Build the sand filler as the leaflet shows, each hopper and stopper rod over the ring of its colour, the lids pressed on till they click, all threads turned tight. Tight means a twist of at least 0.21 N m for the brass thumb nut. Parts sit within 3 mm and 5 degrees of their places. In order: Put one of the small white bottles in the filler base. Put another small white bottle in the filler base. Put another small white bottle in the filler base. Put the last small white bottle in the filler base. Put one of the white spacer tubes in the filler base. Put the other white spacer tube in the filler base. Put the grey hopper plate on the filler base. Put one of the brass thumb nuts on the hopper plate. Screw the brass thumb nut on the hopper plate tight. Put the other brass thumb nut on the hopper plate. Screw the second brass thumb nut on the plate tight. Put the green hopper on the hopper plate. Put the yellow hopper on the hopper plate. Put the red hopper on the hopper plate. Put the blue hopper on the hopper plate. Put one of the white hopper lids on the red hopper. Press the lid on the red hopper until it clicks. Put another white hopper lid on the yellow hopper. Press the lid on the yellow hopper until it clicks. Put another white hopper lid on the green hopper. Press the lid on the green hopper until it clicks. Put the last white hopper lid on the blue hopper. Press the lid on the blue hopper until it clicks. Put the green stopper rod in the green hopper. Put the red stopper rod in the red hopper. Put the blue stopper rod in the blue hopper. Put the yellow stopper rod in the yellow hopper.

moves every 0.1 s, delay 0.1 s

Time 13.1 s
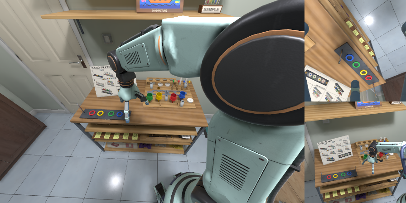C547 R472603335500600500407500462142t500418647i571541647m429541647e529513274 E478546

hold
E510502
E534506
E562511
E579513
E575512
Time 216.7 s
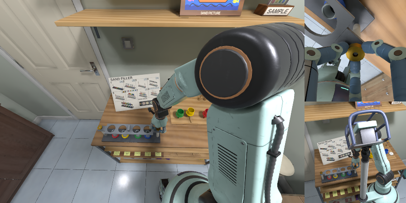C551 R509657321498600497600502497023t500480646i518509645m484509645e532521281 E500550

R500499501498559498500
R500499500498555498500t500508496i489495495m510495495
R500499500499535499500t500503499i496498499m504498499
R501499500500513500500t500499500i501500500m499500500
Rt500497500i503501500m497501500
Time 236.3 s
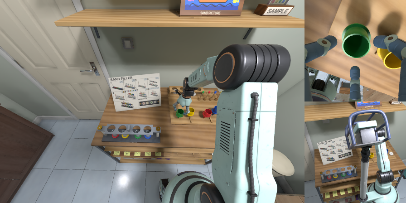C551 R554660361499600500600501498064t500460647i535520646m466520646e553534301 E500550

hold
hold
R500508499
R501515499
R501516500
R501513500
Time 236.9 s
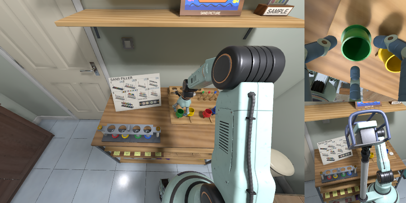C551 R554664361500600500600500498064t500460647i535520646m466520646e553536303 E500550

hold
R500502500
hold
Rt500512500i490494500m510494500
hold
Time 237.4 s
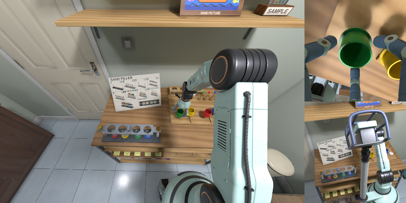C551 R554667361500600500600500498063t500460647i534520646m466519647e553538304 E500550

Rt500511500i490494500m510495500
Rt500502499i497498499m504498499
Rt500505498i493496497m507496497
Ri492495496m508495496
Rt500506498i492496497
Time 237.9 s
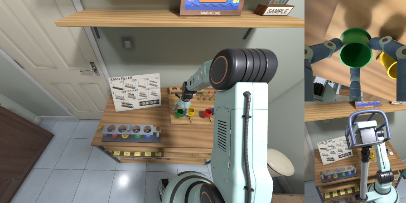C551 R554667361500600500600500498048t500469647i528516646m473516647e553538304 E500550

Rm507496498
hold
hold
R498493499
R494486497500499499500
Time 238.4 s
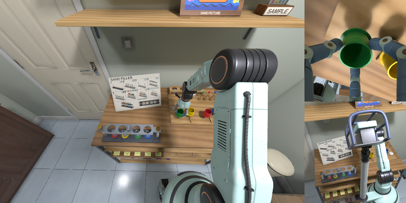C551 R554667361500600500600500498047t500469646i528516646m472516646e553538304 E500550

R484483492500497499500
R473483487500495500500
R462479482500493500500
R454475478500492500500
R451474476500491501500
